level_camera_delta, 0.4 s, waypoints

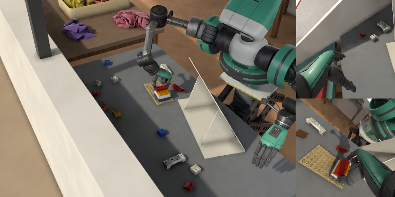R 77 1119 1481, 0 100 -3, 90 2 43, 38, tips 18 10 124, 14 81 125, 6 45 63, -10 43 56, -22 41 51. L 455 1042 943, 0 100 -1, 72 0 70, 96, tips 15 12 123, 21 -106 124, 4 -106 125, -13 -107 122, -28 -104 102. Base. Camera 1189, 0 63 78, 100 0 0

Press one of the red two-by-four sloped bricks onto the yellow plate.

R498514502501500499485t500536492i504465491m500500500r500499500l501500501 L498500500501500500500 B500500500
